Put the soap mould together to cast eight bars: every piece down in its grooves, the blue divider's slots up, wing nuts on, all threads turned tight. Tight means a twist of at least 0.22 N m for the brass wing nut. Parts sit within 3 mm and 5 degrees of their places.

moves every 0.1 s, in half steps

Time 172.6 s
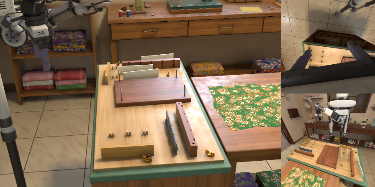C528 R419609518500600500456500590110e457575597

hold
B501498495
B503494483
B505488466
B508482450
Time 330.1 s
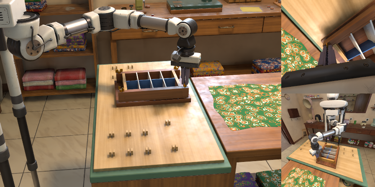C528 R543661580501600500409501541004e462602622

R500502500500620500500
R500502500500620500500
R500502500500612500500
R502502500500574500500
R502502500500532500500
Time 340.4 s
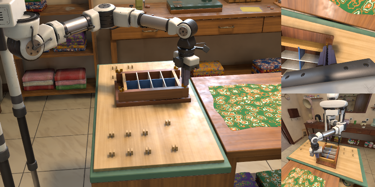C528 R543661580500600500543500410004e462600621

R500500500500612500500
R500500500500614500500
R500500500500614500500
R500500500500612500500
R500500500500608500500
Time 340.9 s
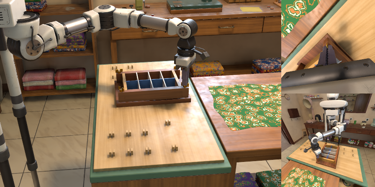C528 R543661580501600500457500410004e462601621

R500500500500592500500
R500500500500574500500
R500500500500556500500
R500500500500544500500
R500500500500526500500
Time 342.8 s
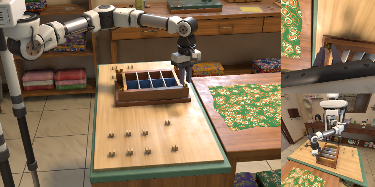C528 R543658580500600500411500454021e462600621

R490418501500500500540
R470400498
R448396496
R434412494
R432434496
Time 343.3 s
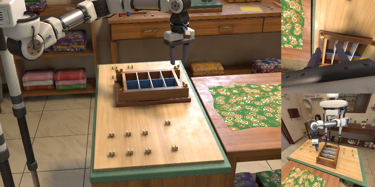C528 R536637580501600500411501454045e456588625

R444458496e468482524
R462472496e480492515
R480488497
R494496499
hold
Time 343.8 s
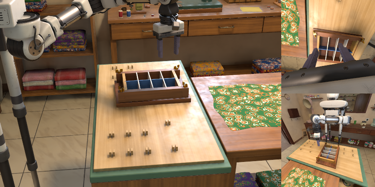C528 R526628579501600500411500455061e451585629

hold
hold
hold
hold
hold
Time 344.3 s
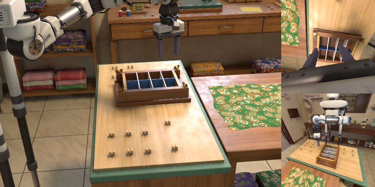C528 R526629579500600499411500455061e451585629

hold
hold
hold
hold
hold
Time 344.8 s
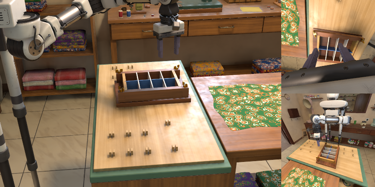C528 R526629579500600499411500454061e451585629

done
